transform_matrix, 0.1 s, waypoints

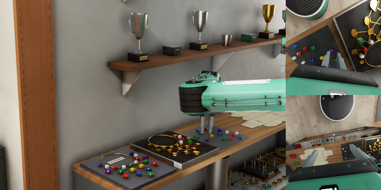R 402 -136 313, 0 0 -100, 0 100 0, 110. L 617 102 51, 0 0 -100, 58 81 0, 23. Camera -387 1483 671, 68 -68 -27, -71 -71 2
right matrix: -1.000 0.001 -0.002 0.402 0.001 1.000 -0.001 -0.136 0.002 -0.001 -1.000 0.313; gripper: 0.110
left matrix: -0.812 0.584 0.002 0.617 0.584 0.812 0.004 0.102 0.001 0.004 -1.000 0.051; gripper: 0.023

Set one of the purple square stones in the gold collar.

right matrix: -1.000 0.001 -0.001 0.402 0.001 1.000 -0.001 -0.135 0.001 -0.001 -1.000 0.313
left matrix: -0.794 0.608 0.001 0.615 0.608 0.794 -0.001 0.092 -0.002 0.000 -1.000 0.049
